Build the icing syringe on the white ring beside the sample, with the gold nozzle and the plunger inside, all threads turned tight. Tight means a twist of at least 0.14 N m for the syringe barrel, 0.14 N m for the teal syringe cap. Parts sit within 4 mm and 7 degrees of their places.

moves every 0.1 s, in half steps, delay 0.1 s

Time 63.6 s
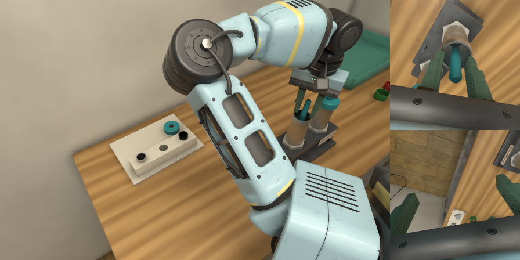C546 R635564342501600500410501543110e679545291 L569612371500600500418500557030e499552340

hold
L500476500502494500500
L500450500502486500500
L500428498500480500500
L496424499498476500500
L485442505500474500500
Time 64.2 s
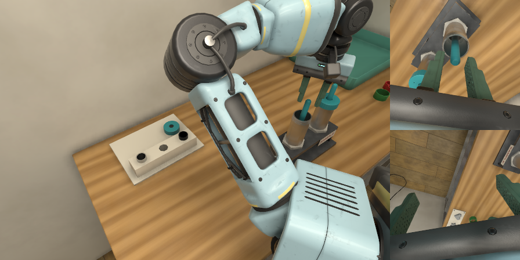C546 R635564342501600500410501543110e679545291 L569599371500600500411500545030e500547335

L466468513500474500540
L438496523500472500540
L413514532500472500540
L402528534500474500526
L402532534500474500500
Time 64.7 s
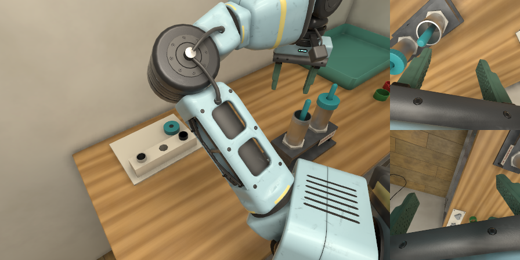C546 R634564342501600500410501543110e679545291 L549599379501600500402501519076e490553332

L404536534500472502500
L406540535500474502500
L404542534500474500500
L404542534502474500500
L406544535502472502500
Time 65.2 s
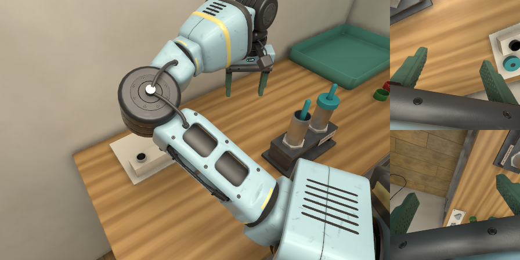C546 R635564342501600500410501543110e679545291 L526609387501600500400501497076e477569330

L409546533500472502500
L409550533500472502500e475548491
L409550533500474500500e483522484
L409550533502474500500e487518487
L409552533502474502500
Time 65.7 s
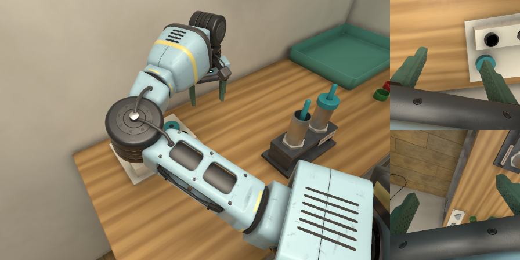C546 R635563342501600500410501543110e679545291 L499623397501600500405501470076e471580327

L411558532500474502500
L415560531500472500500
L420564529502472500500
L427568527502474502500
L446564521500478502500
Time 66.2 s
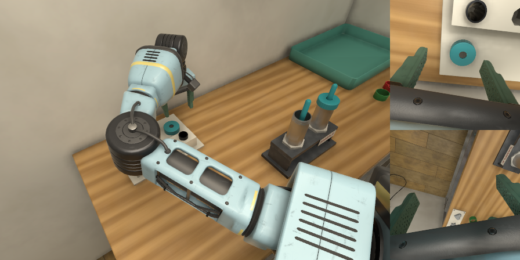C546 R635564342501600500410501543110e679545291 L480638405501600500414500449076e469590328

L468554514500484502500
L486532507
L495510503502498500500
hold
L500498500
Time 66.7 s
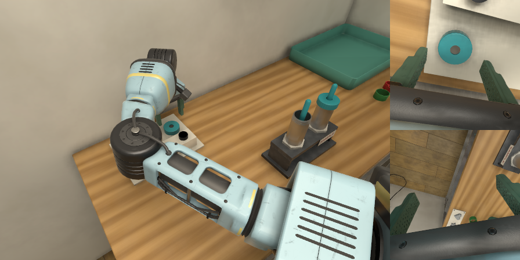C546 R635564342501600500410501543110e679545291 L475646406500600500418500443076e469593329

hold
hold
L500522500
L500542500
L500552500
L500546502
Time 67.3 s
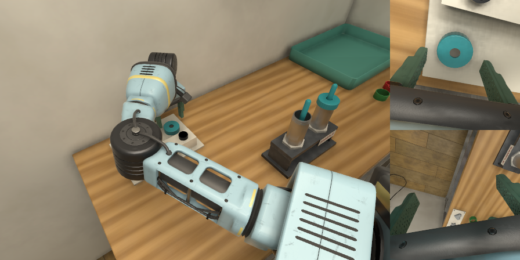C546 R635564342501600500410501543110e679545291 L475652406500600500418500443076e469594329

L500536500
L500524500
hold
hold
L500500500500500500469
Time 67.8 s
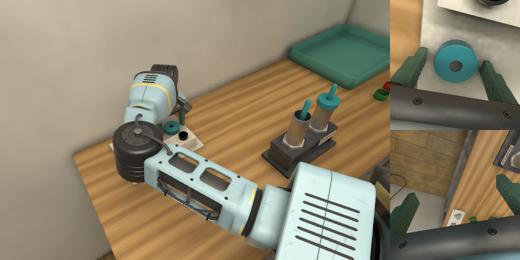C546 R635564342501600500410501543110e679545291 L475659406500600500418500443076e469596330

hold
hold
hold
hold
hold
L509474498500496500500
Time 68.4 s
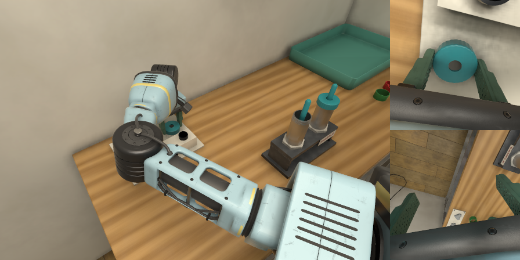C546 R635564342501600500410501543110e679545291 L476658406500600500418500443056e469596330

L522446493500492500500
L540426484500488500500
L556424478500484500500
L569422476500482500500e503458488
L573428475500484500500e506462493
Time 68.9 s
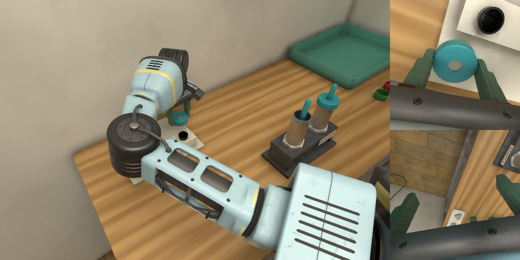C546 R635563342501600500410501543110e679545291 L487641402500600500425500434056e469586327

L575434474500484500500
L578436472500484500500
L578438472500484498500
L580440471500484498500
L582442471500482500500
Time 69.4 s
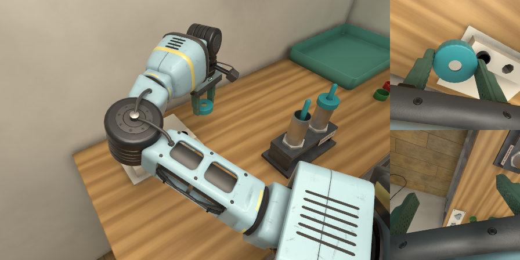C546 R635564342501600500410501543110e679545291 L508623394500600501436500423056e472576326

L585442469498482500500
L586444470500484498500
L586446470500484498500
L586448470500484498500
L586448470500484498500
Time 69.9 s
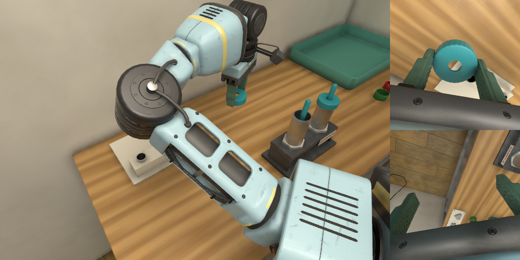C546 R635564342501600500410501543110e679545291 L533607385500600500450500413056e481559327

L589452468500484498500
L589454468500484498500
L591458467500484500500e554450506
L593462467500482500500e547470521
L591472469500482498500e540490533
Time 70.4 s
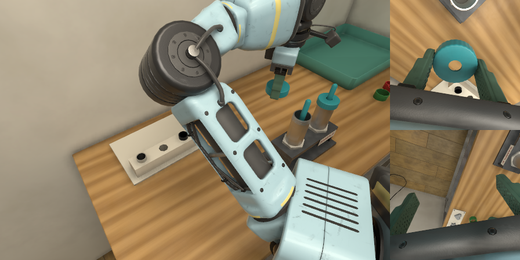C546 R635564342501600500410501543110e679545291 L557596376499600500465500406056e495545328

L584484471500484498500e538494531
L562502479500486498500e529500527
L538516486500490498500e511508523
L513516495e501510515
hold
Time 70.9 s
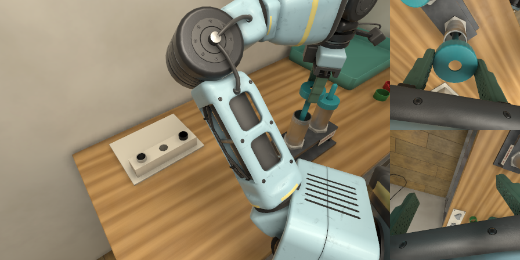C546 R635564342501600500410501543110e679545291 L569597371500600500474500404056e501546335

hold
L500500500
L500502500
L498512500
L496524499
L496534499
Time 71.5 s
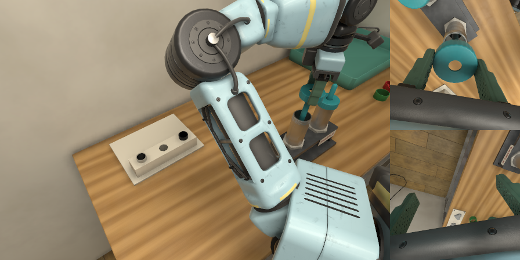C546 R635564342501600500410501543110e679545291 L569600371500600500474500404056e500547335

L498542502
L500548502
L500548500
L500540500
L500530500
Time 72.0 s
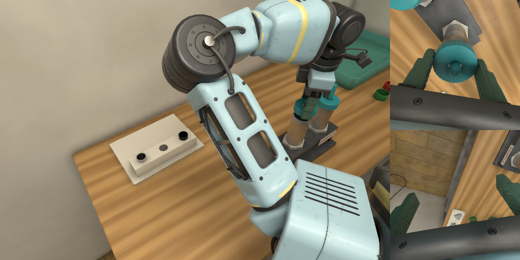C546 R635564342501600500410501543110e679545291 L568612371500600500474500404056e499549338

L500520500
L500514500
L500512500
L500510500500506500500
L502506502500546500500
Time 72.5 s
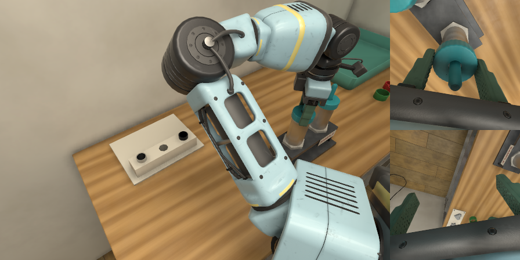C546 R635563342501600500410501543110e679545291 L568615371500600500472500404056e499550339

L500506502500580500500
L500506502500562500500
L500504502500526500500
hold
hold
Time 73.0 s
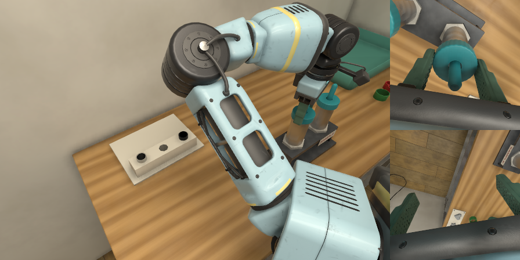C546 R635564342501600500410501543110e679545291 L568615371500600500437500422056e498553341

L500504500502546500500e494518511
L500506500500592500500
L500506500500612500500
L500506500500612502500
L500506500500614502500
